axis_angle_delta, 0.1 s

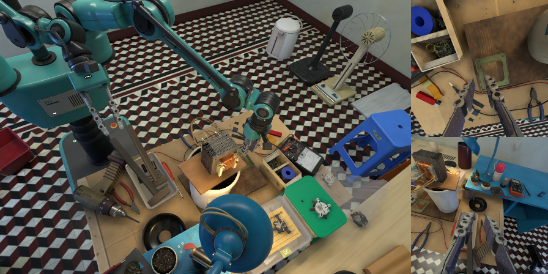R 508 124 317, 77 0 -64, 0 -100 0, 26. L 665 545 73, 0 -1 -100, -5 -100 1, 24. Camera 953 128 828, -46 33 -82, 52 85 5

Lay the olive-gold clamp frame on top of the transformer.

right rotation: 0.80 -0.36 -0.48 0.1
left position: 0.2 0.1 -2.2; rotation: 0.79 -0.10 -0.61 0.8
